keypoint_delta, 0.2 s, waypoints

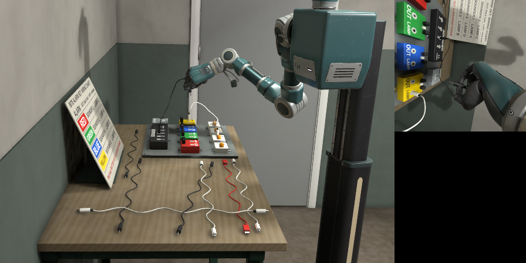R -26 403 1964, -52 64 56, -74 0 -68, 1, tips 18 35 106, 19 56 108, 6 45 63, -10 43 56, -22 42 51. Base. Camera 591, 1 29 96, 100 -3 0

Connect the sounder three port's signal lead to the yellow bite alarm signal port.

R508595519491475517497475524t501506497i501494497m500500500r500500500l500500500 B500500500
